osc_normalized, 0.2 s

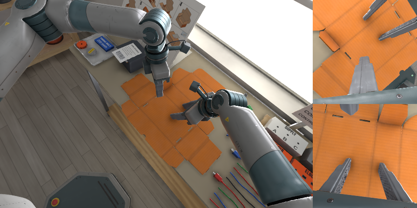R 688 13 19, 0 43 -90, 100 0 0, 65. L 646 105 90, 1 -22 -98, -51 -84 18, 0. Base. Camera 389 -88 601, 37 29 -88, 74 -67 9

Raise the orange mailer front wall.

[-0.001, 0.002, 0.000, 0.000, 0.000, 0.000, -0.02, -0.212, 0.009, -0.025, 0.024, -0.077, -0.385, 1.00, 0.000, 0.000, 0.000]
